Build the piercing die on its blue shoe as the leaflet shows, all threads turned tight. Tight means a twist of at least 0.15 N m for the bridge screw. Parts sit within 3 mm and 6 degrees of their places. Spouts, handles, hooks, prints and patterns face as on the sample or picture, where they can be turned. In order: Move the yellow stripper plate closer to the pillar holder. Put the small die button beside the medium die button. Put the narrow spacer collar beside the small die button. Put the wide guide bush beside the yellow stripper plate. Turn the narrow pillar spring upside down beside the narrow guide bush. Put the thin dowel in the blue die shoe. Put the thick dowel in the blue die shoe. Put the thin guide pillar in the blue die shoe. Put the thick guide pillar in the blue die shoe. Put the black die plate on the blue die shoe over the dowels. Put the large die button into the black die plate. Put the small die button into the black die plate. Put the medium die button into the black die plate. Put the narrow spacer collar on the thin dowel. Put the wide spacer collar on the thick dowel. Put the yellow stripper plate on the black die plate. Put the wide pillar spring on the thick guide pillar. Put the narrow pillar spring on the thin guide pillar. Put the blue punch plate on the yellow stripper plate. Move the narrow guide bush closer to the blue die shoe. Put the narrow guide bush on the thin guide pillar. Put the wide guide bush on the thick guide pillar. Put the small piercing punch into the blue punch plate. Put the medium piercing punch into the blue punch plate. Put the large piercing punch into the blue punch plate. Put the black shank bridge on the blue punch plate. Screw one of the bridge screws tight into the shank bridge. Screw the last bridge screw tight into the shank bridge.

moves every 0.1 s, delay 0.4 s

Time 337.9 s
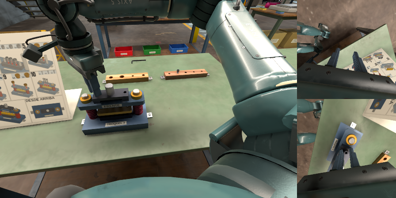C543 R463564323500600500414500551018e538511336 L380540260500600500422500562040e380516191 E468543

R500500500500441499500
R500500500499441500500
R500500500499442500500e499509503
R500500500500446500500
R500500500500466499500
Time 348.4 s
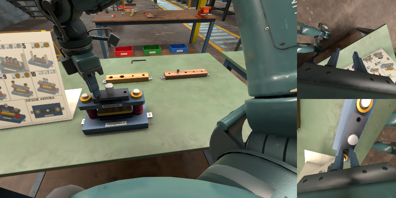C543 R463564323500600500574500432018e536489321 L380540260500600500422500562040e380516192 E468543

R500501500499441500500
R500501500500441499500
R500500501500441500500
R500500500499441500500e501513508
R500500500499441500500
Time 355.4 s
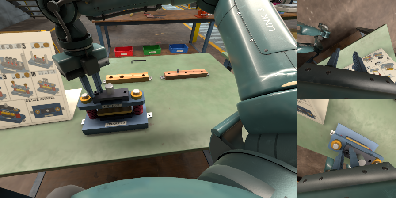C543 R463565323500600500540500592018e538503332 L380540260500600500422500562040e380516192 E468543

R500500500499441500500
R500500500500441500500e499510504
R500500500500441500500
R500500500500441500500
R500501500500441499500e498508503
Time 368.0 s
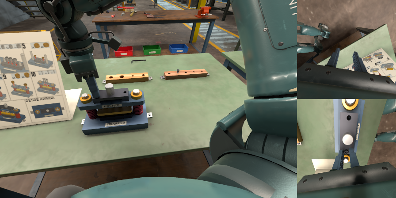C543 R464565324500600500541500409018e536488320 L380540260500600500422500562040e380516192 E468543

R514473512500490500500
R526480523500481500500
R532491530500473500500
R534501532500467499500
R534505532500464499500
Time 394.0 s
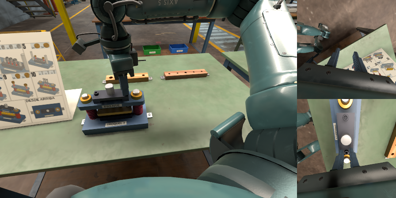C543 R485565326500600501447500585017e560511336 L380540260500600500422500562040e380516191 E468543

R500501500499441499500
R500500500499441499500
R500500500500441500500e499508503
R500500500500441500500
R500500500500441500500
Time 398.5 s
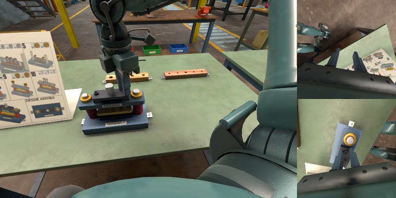C543 R485565326500600500560500420017e558490323 L380540260500600500422500562040e380516192 E468543

R500500501500443500500
R500500500500441500500
R500500500500441500500e501512509
R500501500500441500500
R500501500500441500500
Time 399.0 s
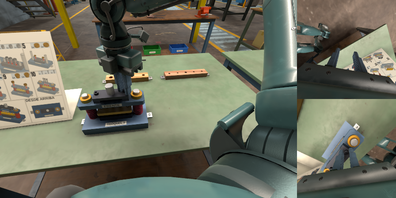C543 R485565326500600500594500467017e559495327 L380540260500600500422500562040e380516192 E468543

R500500500500441500500
R500500500500441500500e500511506
R500500500500441499500
R500500500500442499500
R500501500499442500500
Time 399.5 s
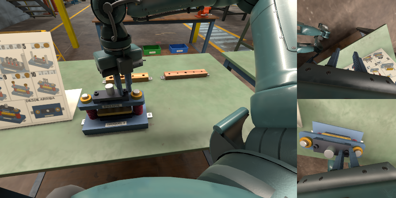C543 R485565326500600500571500571017e560504332 L380540260500600500422500562040e380516191 E468543

R500500501499441500500e501510504
R501500500500441500500
R500500499500441500500
R500501500499441499500e498510505
R500500501499441499500
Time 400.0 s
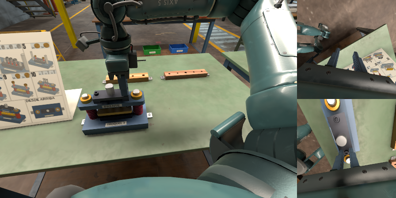C543 R485565326500600500467500595017e560510335 L380540260500600500422500562040e380516191 E468543

R500500500500441500500
R500501500500441500500e500508503
R500500500499441500500
R500500500499441499500
R500501500500441500500e498507502
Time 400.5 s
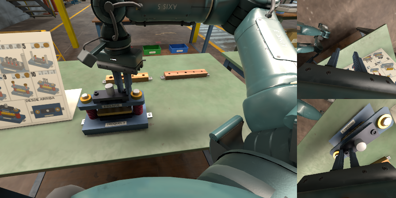C543 R485565326500600500401500512017e560516338 L380540260500600500422500562040e380516192 E468543

R500501500500441500500
R500500499500445499500
R500500500500466499500
hold
R500500500500498500500
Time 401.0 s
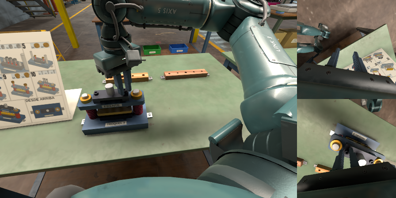C543 R485565326500600500446500416017e559520339 L380540260500600500422500562040e380516192 E468543

hold
hold
R500501500500501500483
hold
hold
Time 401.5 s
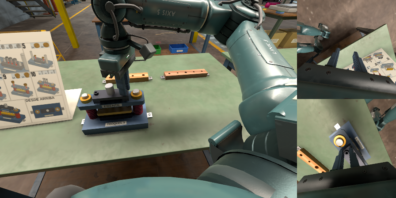C543 R485565326500600500475500403017e558521340 L380540260500600500422500562040e380516192 E468543

hold
R500501500500504500500
R500501500500525500500
R500501500500547500500e502493498
R500501500500557500500
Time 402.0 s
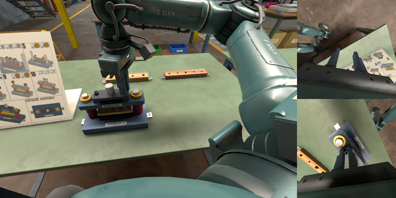C543 R485565326500600500474500403012e558521340 L380540260500600500422500562040e380516192 E468543

R500501500501559500500e502490497
R500501500501559500500
R500501500501559500500e502489496
R500501501501559500500
R500501501501559500500
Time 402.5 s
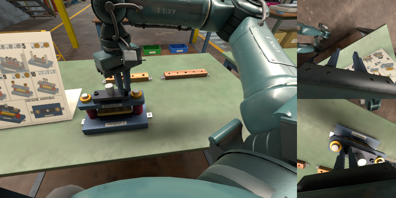C543 R485565326500600500407500463012e559518339 L380540260500600500422500562040e380516192 E468543

R500501501500560500500e501489496
R500501500501559500500
R500501500501559500500
R500501500500559500500e501489495
R500501500500559500500
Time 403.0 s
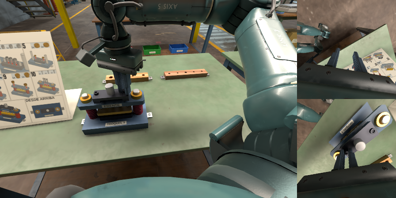C543 R485565326500600500419500559012e560513337 L380540260500600500422500562040e380516192 E468543

R500501500501559500500
R500501500501559500500e500488494
R500501500501559500500
R500501500501559500500
R500501500500559500500e498486492
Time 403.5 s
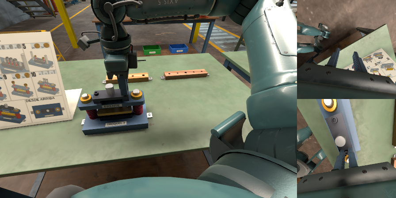C543 R485565326500600500528500596012e560507334 L380540260500600500422500562040e380516191 E468543

R500501500500559500500
R500501500500559500500
R500501500500559499500e497485490
R500501500500559499500
R500501500500559500500
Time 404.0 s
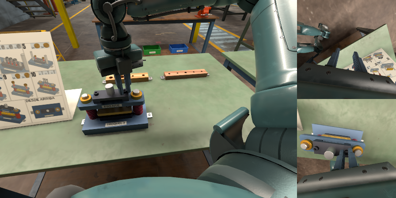C543 R485565326499600500596501527012e560500330 L380540260500600500422500562040e380516192 E468543

R500501500500555500500e495484488
R500501500500535499500
hold
hold
hold
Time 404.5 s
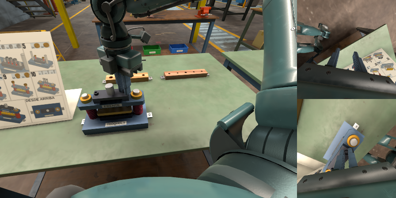C543 R485565326500600500569500427012e558492324 L380540260500600500422500562040e380516192 E468543

R500501500500501500510
R500501500500501500506
hold
hold
hold
hold
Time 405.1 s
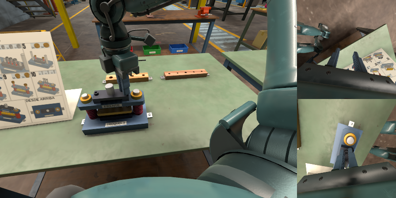C543 R485565326500600500560500420018e558491324 L380540260500600500422500562040e380516192 E468543

R500488501
R501473501500499500533
R506460504
R515455508
R530462517e530507498
R543473525e539517503
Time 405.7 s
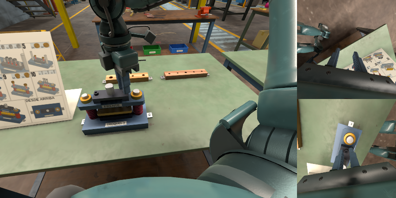C543 R485560326500600500560500420022e559489322 L380540260500600500422500562040e380516191 E468543

R550483530
R550488530
R546493527
R540498524
R528506517e518521503
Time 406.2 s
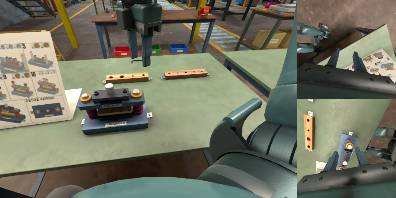C543 R503542337499600500560500420050e576494321 L380540260500600500422500562040e380516191 E468543

R516512510
R506510504
hold
R500500500
hold
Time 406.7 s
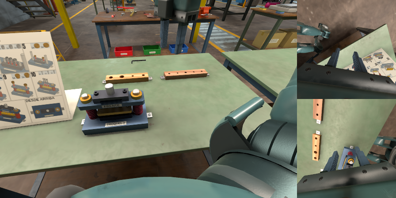C543 R521542348499600500560500420050e589505321 L380540260500600500422500562040e380516191 E468543

hold
hold
hold
hold
hold
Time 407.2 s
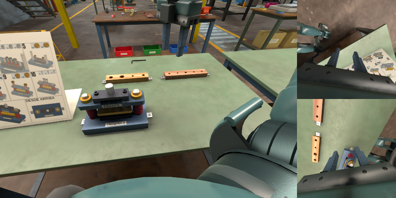C543 R522543348500600500560500420050e590505321 L380540260500600500422500562040e380516192 E468543

hold
hold
hold
hold
hold
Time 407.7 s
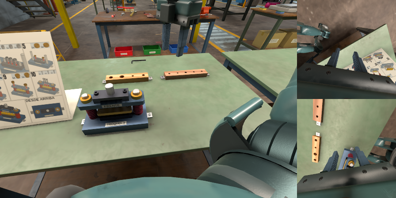C543 R521543348500600500560500420050e590505321 L380540260500600500422500562040e380516192 E468543

done
